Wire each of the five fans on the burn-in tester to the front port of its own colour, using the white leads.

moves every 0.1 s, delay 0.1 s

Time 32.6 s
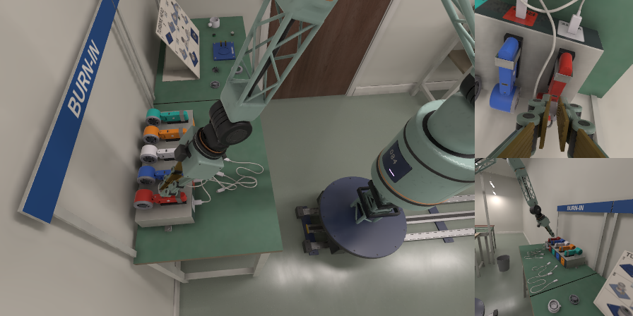C558 R440679336439578485523500403011e549510357

hold
R500501500
R501502500501500499500
R501505500
R500507499
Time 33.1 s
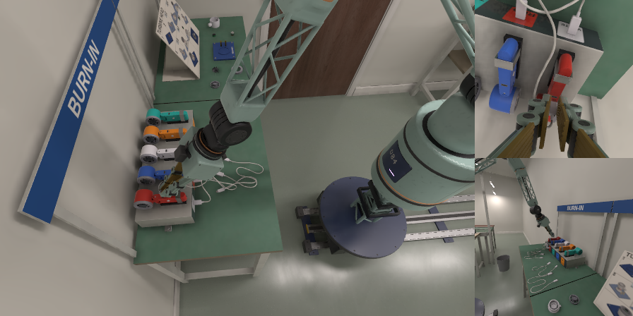C558 R441680336439578486523500403011e549510357

R500508500
R501509500
R501509501
R501511500
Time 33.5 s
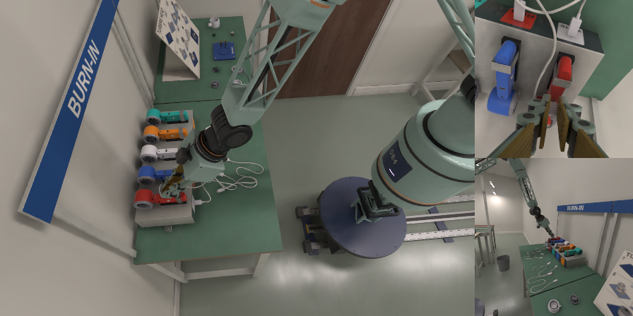C558 R441682336438577486523500403011e547512356

hold
hold
hold
R500505499500503497500
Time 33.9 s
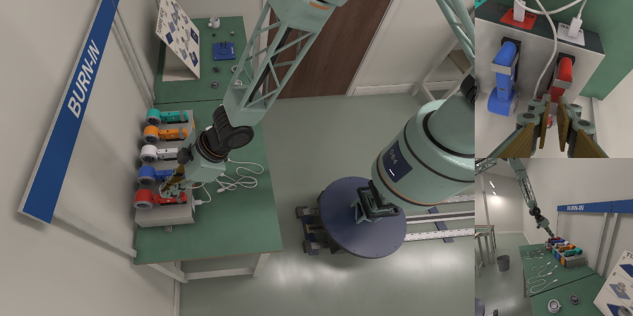C558 R441682336438577486523500403011e547512356

R500502499500505498500
R500504498500504498500
R500507499
R501510499
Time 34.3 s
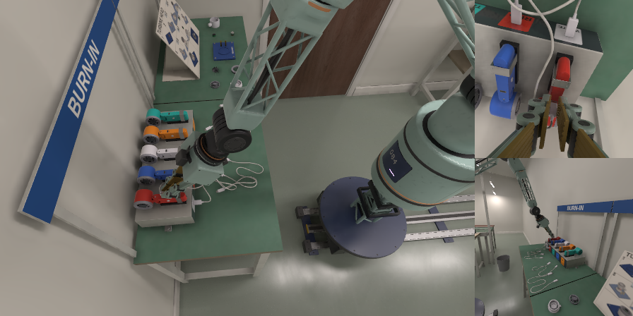C558 R441682336438578489517500401011e548512354

R501511499
hold
hold
hold
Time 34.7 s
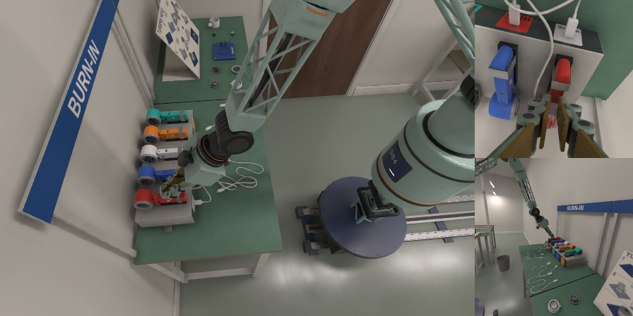C558 R441683336437577489517500401011e547513354

R500503500
R499500500
R499498500
R500498500500500500513
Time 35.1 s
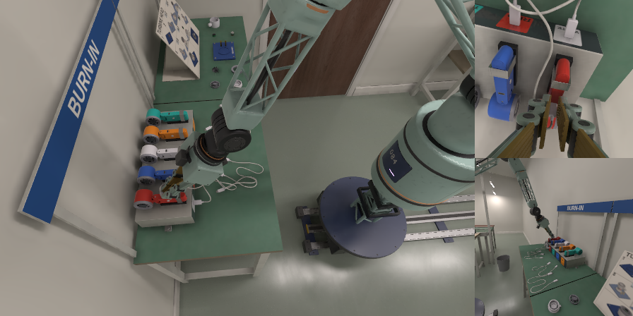C558 R441683336440579489518499402011e547512355

hold
hold
R500500500500500501500
hold
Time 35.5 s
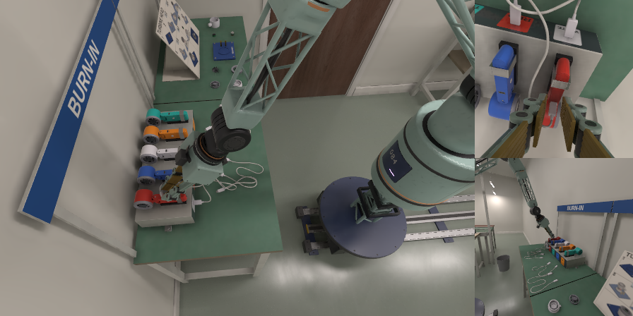C558 R441682336439579489518500402025e547512355

hold
hold
R504494500
R510487501
R519478502
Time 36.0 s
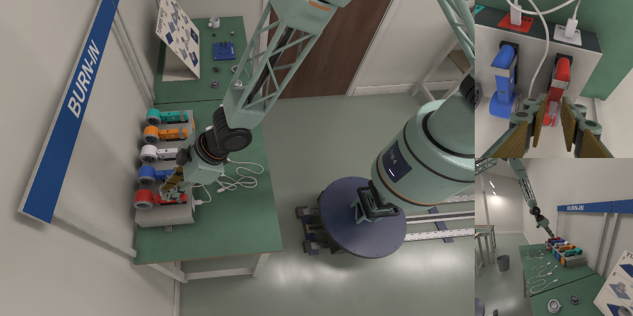C558 R442681336439578489518500402025e548511355

R526474503500501499505
R535474506500505499500
R542482511501508498500
R545497518501511497500
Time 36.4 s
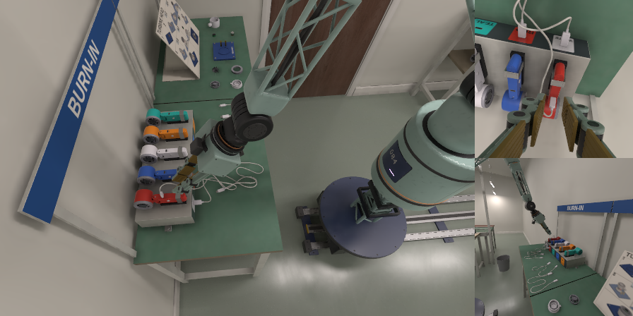C558 R454670338438578491513499401030e558501355

R543510526501514496500
R536526533500515495500
R530536537500516495500
R525543540501516496500
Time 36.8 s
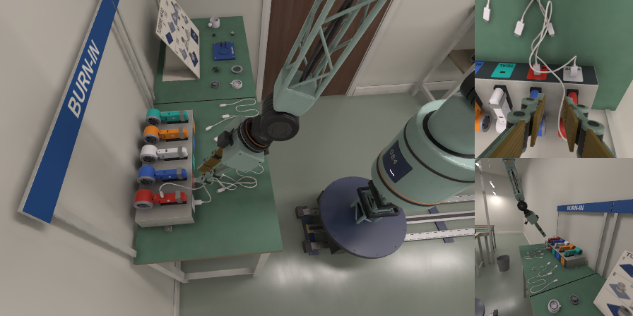C558 R471676349441581502494499400030e562496355

R524544537501515496500
R521547533501515496500
R518548528501515496500
R513539520501512497500
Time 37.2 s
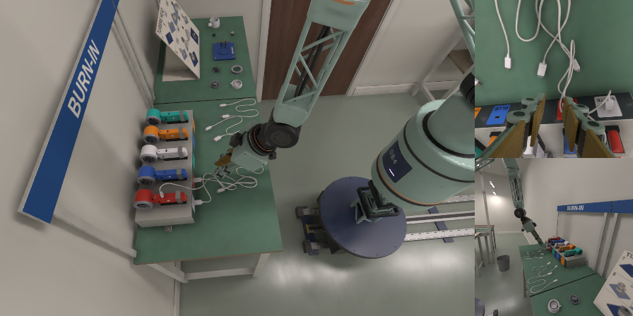C558 R481695364447583514473499404030e552507356

R508527514501508498500
R504513507501505498500
hold
hold
